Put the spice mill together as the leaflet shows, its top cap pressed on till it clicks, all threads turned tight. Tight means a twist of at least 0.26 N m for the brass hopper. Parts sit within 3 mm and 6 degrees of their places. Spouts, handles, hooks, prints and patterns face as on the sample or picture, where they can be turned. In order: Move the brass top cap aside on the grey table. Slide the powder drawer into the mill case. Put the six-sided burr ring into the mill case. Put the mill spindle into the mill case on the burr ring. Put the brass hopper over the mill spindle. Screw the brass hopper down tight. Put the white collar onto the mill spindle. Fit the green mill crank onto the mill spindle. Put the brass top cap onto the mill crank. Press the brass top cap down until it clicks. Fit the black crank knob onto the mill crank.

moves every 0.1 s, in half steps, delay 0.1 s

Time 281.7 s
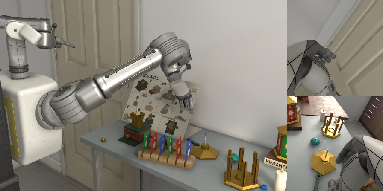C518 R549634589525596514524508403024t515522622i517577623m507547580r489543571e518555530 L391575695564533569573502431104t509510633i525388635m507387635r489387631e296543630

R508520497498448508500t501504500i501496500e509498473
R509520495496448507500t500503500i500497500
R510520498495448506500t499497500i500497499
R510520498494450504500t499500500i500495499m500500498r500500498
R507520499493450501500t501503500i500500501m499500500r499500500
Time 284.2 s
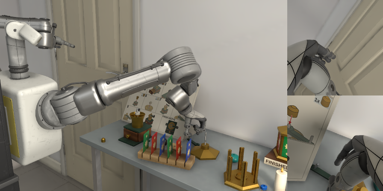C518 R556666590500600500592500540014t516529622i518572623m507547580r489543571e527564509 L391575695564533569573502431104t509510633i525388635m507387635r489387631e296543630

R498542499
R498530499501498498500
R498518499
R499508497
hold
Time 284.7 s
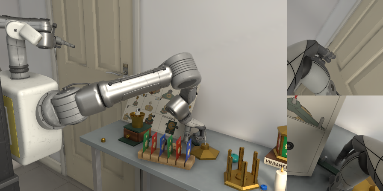C518 R556675590500600500591500541014t516529622i518571623m507547580r489543571e528569512 L391575695564533569573502431104t509510633i525388635m507387635r489387631e296543630

Ri499501501
hold
Rt500502500i499500501
R499498497t501505500i501496501
hold
Rt501505500i501495500
Rt501505500i500495500
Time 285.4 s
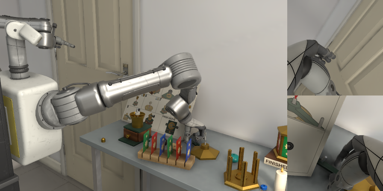C518 R556675590500600500591500541008t517533622i519568624m507547580r489543571e528569512 L391575695564533569573502431104t509510633i525388635m507387635r489387631e296543630

Rt501505500i500495500
R499498497t501505500i500495500
Rt500501500i500499500
Rt500502499i500497499m500500499r500500499
Rt500505498i501495497m500500497r500500497
R499496497t500508497i501493496m500500496
R500482500t500507498r500500497
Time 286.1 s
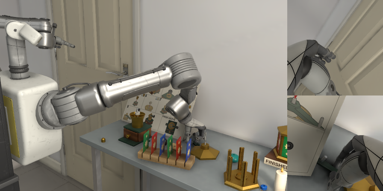C518 R556675590500600500591500541000t518538622i519563623m507547577r489543569e528569512 L391575695564533569573502431104t509510633i525388635m507387635r489387631e296543630

R501466503t500507498i501493498m500500497r500500497
R501460503t500507498m500500497r500500497
R501460503t500508497m500500497r500500497
R500474500t501509497i501493497m500500497r500501497
hold
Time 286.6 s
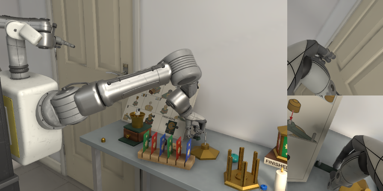C518 R556667591500600500591500541000t518539623i519563624m507547573r489544564e527565509 L391575695564533569573502431104t509510633i525388635m507387635r489387631e296543630

Rt501509497m500500497r500501497
R500498500
R503498499500502500500
R522498500501512503500t501509497m500501498r500501499e498504517
R545500500501524503500
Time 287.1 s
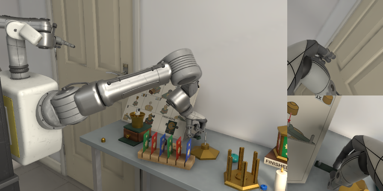C518 R558667591499600500593501537000t518539623i519563624m507547569r489545561e527565510 L391575695564533569573502431104t509510633i525388635m507387635r489387631e296543630

R560500500503532504500
R563502498502536505500
R559502493505540504500t501509496m500501499r500501499
R550500489505544503500
R540500486505546503500
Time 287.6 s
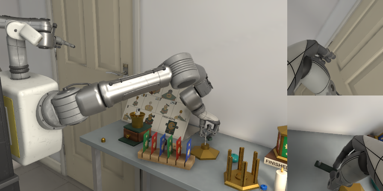C518 R574668590495600504600505503000t518539623i519563624m507549567r489546560e528571516 L391575695564533569573502431104t509510633i525388635m507387635r489387631e296543630

R537498484507546504500
R537500484507546504500
R537500483505546503500
R537502483505546503500
R535500484505544503500
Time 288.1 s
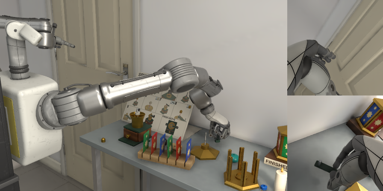C518 R585668586495599512591509461000t518539623i519563624m507549567r489547560e528577520 L391575695564533569573502431104t509510633i525388635m507387635r489387631e296543630

R533500483505544503500
R531504482506546501500
R532506480506546501500
R530506479507544499500
R529506481507544499500
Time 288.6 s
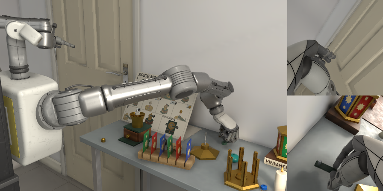C518 R594670582500598520567514427000t518539623i519563624m507549567r489547560e528584526 L391575695564533569573502431104t509510633i525388635m507387635r489387631e296543630

R528508480507544499500
R522510482505538498500
R518510486505530498500
R509512491503516499500
R502512496
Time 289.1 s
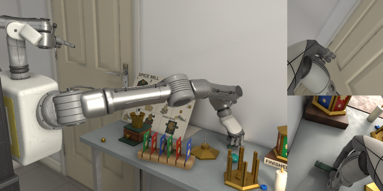C518 R600673579507597523542518411000t518539623i519563624m507549567r489547560e527593531 L391575695564533569573502431104t509510633i525388635m507387635r489387631e296543630

Rt500509496
R496500498
Rt500509496
Rt500509496
Rt500507498i501494498
R499498497t500502499i500498499
Rt500499500i500501500
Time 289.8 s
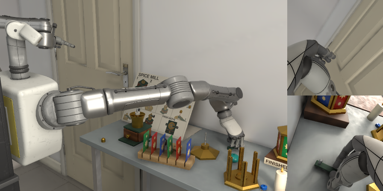C518 R600674579507597523542518411001t518539623i519563624m507549567r489547560e527594531 L391575695564533569573502431104t509510633i525388635m507387635r489387631e296543630

hold
Rt500499500i500502500
Rt500498500
R496494498t499497500i499503500
R496474498t499493500i499506500m500499504r500499503
R499450497500498500500t499491500i499509500m500498507r500499505
R499442497502486496500t498489500i499510500m500499509r500499507
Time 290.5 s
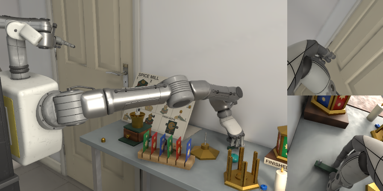C518 R600671579507597523542518411009t517533623i518569624m507548570r489546561e527590530 L391575695564533569573502431104t509510633i525388635m507387635r489387631e296543630

R498450499503470490500t498489500i499511500m500499507r500499506
R499464497503456488500t498489501i499511502m500500505r500499505e507444450
R499476497504450487500t498489504i499511505m500500503r500498504
R499482497504448487500t498489507i500510508
R498484499504446487500t497489510i500510509m500500501
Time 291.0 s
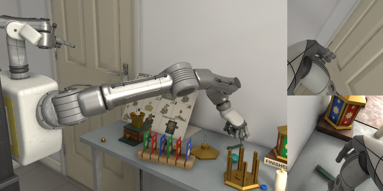C518 R601661579508596528571514432034t514516625i516587628m507547579r489544570e529576516 L391575695564533569573502431104t509510633i525388635m507387635r489387631e296543630

R498482499505446485500t497489507i500507506
R499482497505448485500t498489503i500510502
R499482497504448487500t499492500i500511500
R499484497504448487500t499492500i500510500
R501484498507446486500t499494500
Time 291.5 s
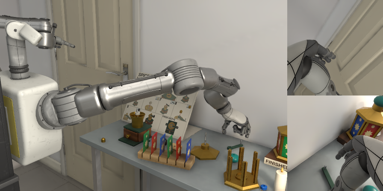C518 R600657579504594534597505475059t510500634i516604635m507547580r489543571e530573500 L391575695564533569573502431104t509510633i525388635m507387635r489387631e296543630

R501484498507446486500
R499484497506448487500
R500484500506448487500
R500488500507448486500
R504498497507452486500
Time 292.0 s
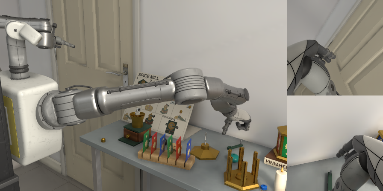C518 R600653580498592538596492525066t509495634i516607635m507547580r489543571e531580485 L391575695564533569573502431104t509510633i525388635m507387635r489387631e296543630

R504520495504468491500
R502538496504486497500
R498530499
R496510498
hold
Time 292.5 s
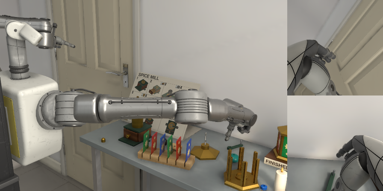C518 R601659579495592540589486544066t509495634i516607635m507547580r489543571e532591481 L392575695564533569573502431104t509510633i525388635m507387635r489387631e296543630

hold
hold
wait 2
Rt500499500i500501500
Rt499497500i500503500
Rt499496499i500504499
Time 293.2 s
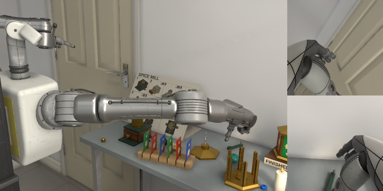C518 R601658579495591540589486543067t509494634i516608635m507547580r489543571e532591481 L391575695564533569573502431104t509510633i525388635m507387635r489387631e296543630

Rt499496499i500503499
hold
hold
hold
hold
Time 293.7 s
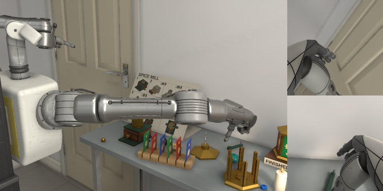C518 R601658579495591540589486543073t509489633i516612634m507547580r489543571e532591481 L391575695564533569573502431104t509510633i525388635m507387635r489387631e296543630

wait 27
R498518499501502498500t501505501i500495501
R498538499501504498500t500506501i500492502
R498548499500504500500t500510503i500488503m500500498r500501498
R498542499t500501500i500499500m500500501r500500501
R496532498i500503499r500500501
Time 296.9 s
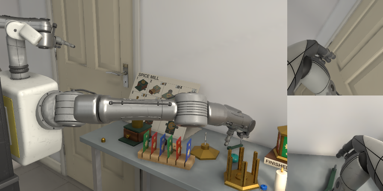C518 R601667579496591540590486541061t510497635i516602637m507547579r489544570e532595483 L391575695564533569573502431104t509510633i525388635m507387635r489387631e296543630

R498518499i500505499
hold
R496504498
hold
hold
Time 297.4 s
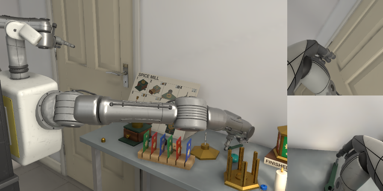C518 R601670579496591540590486541065t510496634i516607636m507547581r489543571e532597483 L391575695564533569573502431104t509510633i525388635m507387635r489387631e296543630

R497500501t500502500i500497500
R497496501t501504500i500495500
hold
R498496499t501504500i500496500
Rt501504500i500496500
R498498499t501504500i500496500
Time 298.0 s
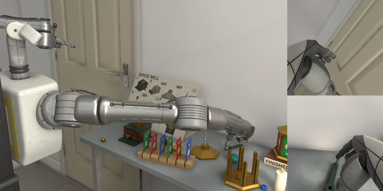C518 R601670579496591540590486541057t510500634i516601636m507547581r489543571e532597483 L391575695564533569573502431104t509510633i525388635m507387635r489387631e296543630

Rt501504500i500496500
R498500499t500499500i500501500
Rt500504500i500496500m500500499r500500499
Rt500509501i500492501m500500497r500500497
Rt500510501i500490501m500500496
R497496501t500512500i500490500r500500497
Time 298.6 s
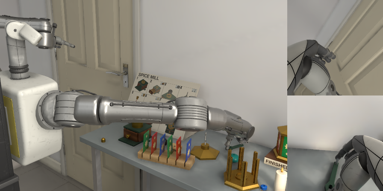C518 R601670579496591540590486541052t511503634i516597636m507547579r489543569e532597483 L391575695564533569573502431104t509510633i525388635m507387635r489387631e296543630

R497484501t500511500i501490500m500500497r500500497
R498470499t500511500m500500497r500500497e499478502
R496460498t500511500m500500497r500500497
R496458498t500511500m500500497r500501497
R498472499t500511500m500500497r500501497
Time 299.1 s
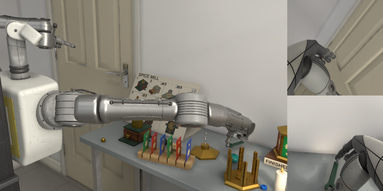C518 R601664579496591540590485541051t511504634i517597636m507547574r489543565e532592483 L391575695564533569573502432104t509510633i525388635m507387635r489387631e296543630

Rt500510500m500500497r500501497
Rt500510500m500500497
Rt500511500m500501497r500501498
R496492500t500511500
R491472500t500511500r500502499
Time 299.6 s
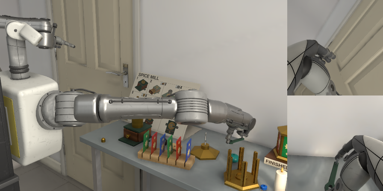C518 R601662579496591540590485541052t511504634i517596636m507547569r489545561e532591483 L392575695564533569573502431104t509510633i525388635m507387635r489387631e296543630

R481450502500502500500t500511500m500501499
R454446511500508500500t500511500
R427452518498514499500t500511500
R408458520497518501500t500510500e483408521
R401462521497520501500t500511500e488444507
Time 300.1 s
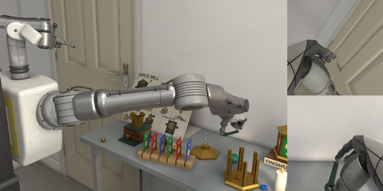C518 R590652582499591541593485534052t511504634i517597636m507549568r489547560e529571484 L391575695564533569573502432104t509510633i525388635m507387635r489387631e296543630

R400468522497520501500t500511500
R396468525497522501500t500511500
R394466526497522501500t500510500
R391466527497520501500t500510500
R389468526497520501500t500511500e494472553
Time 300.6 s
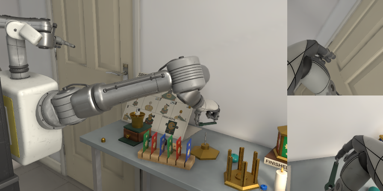C518 R564643588507591540598486515052t511504634i517596636m507549568r489547560e527564486 L391575695564533569573502432104t509510633i525388635m507387635r489387631e296543630

R389468526497522501500t500511500
R391468527496522500500t501511500
R391470527496520500500t501511501
R391470527497520501500t501510501
R390470524499522502500e477470598
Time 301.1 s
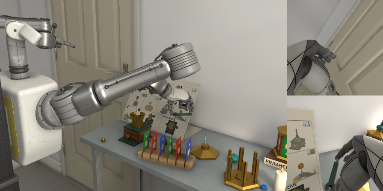C518 R535634596515592537599485496052t511504634i517596636m507549568r489547560e524556505 L391575695564533569573502432104t509510633i525388635m507387635r489387631e296543630

R390468524496522503500
R389468526496520503500e457464606
R391470527497520501500e450466607
R392474525497522501500e446476605
R413494518497518501500e457494588
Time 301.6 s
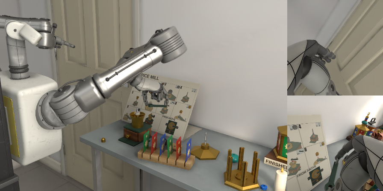C518 R507626603522592533596486476053t511504634i517596636m507549568r489547560e513547532 L391575696564533569573502432104t509510633i525388635m507387635r489387631e296543630

R446522511499510502500
R474532503
hold
hold
hold
